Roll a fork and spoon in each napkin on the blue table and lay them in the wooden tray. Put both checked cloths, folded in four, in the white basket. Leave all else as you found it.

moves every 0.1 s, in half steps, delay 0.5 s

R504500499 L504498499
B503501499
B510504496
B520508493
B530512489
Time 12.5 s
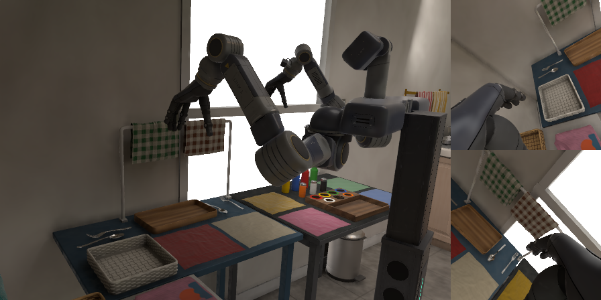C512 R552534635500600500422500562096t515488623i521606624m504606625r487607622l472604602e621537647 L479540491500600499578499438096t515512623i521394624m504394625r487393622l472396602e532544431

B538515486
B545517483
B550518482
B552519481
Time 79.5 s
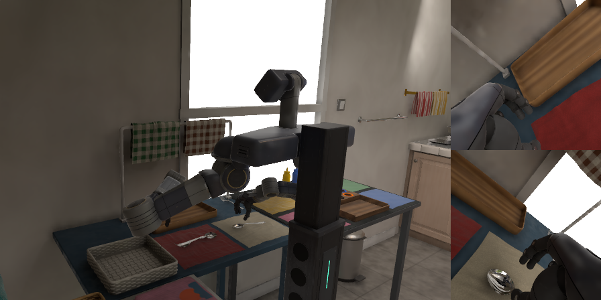C512 R525659634487597520444476579038t515521624i524574625m507574625r490540566l479539560e615637636 L443654595500600500560500420039t514481624i524427625m506426625r490460566l479461560e444607495

R498500551502468496500t500505499i500498500m500498500r500500499l500501499
R496498552502466496500t500501500m500499500r499500500l500501500
R495498554502466496500t500504500r500500499
R495498556502466496500t500498500r500501500
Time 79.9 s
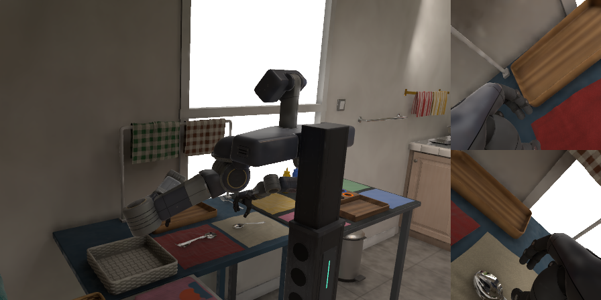C512 R525659641487597518431478569037t515521624i524573625m506573625r490540566l479539560e623627642 L443654595500600500560500420039t514481624i524427625m506426625r490460566l479461560e444607495

R493498558502464496500t500498500
R493498555500466497500
R494496535500478500500e476434522
Re503506497
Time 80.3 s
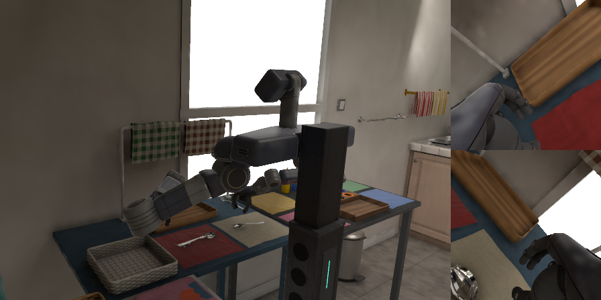C512 R523660654487598516414480548033t515524624i524572625m506572625r490540566l478539559e630604652 L443654595500600500560500420039t514481624i524427625m506426625r490460566l479461560e444607495

Rr500499500e518548484
Re519558480
Re517562477
Re514566474
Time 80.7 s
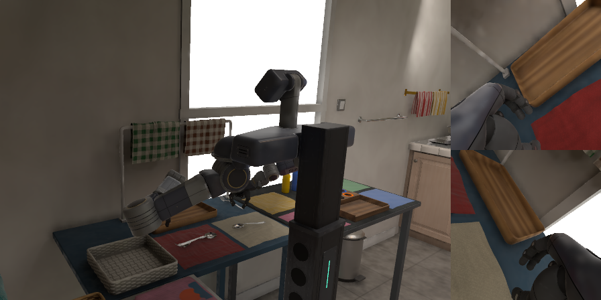C512 R522659667486598514405483525035t515522624i524572625m506572625r490541566l478540560e626582659 L443654595500600500560500420039t514481624i524427625m506426625r490460566l479461560e444607495

R501500499e508566471
Re506568468
R500500503501498499500e500562473
R497500524500484497500t500505500i500498500m500498500r500501499l501500499e490500509
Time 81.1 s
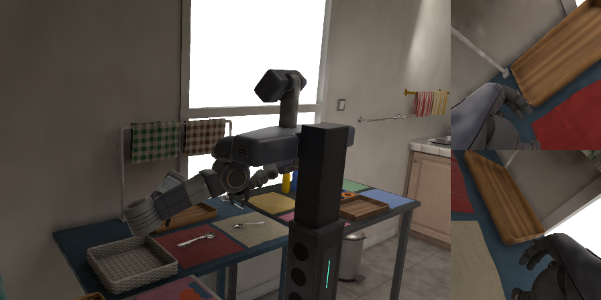C512 R522659667485598513404482523035t515522624i524572625m506572625r490540566l478540560e629590656 L443654595500600500560500420039t514481624i524427625m506426625r490460566l479461560e444607495

R496500549500470494500t500499500i500501500m500501500r500501500l501500500e478438544
R491498565502464493500t500504500i500498500m500498500l500500499e468432551
R490498566503462494500t500499500i500501500m500501500r500500501l500499500e460474536
R490496560502462496500i500499500m500499500
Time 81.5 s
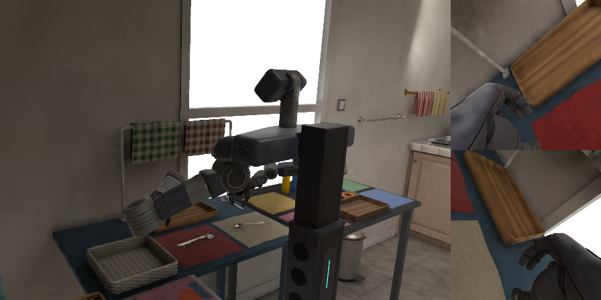C512 R522659667485598513404483523035t515522624i524572625m506572625r490540566l478540560e632605650 L443654595500600500560500420039t514481624i524427625m506426625r490460566l479461560e444607495

R492496556502464496500t500499500
R490498555502464496500t500499500
R490498555502466496500i500501500m500501500
R491498552503468494500t500504500i500499500m500499500r500500499
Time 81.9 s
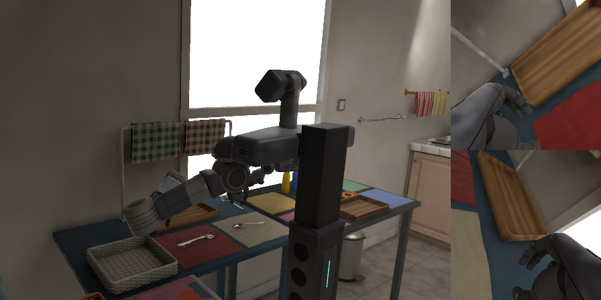C512 R520660678488599511401487502032t515524624i524571625m506571625r490541566l479540559e626598657 L443654595500600500560500420039t514481624i524427625m506426625r490460566l479461560e444607495

R492498551503470494500t500501500r499500500
R492498548503472497500t500503500r500500499e435488524
R492500542503476497500t500499500r500500501
R493500539502478496500
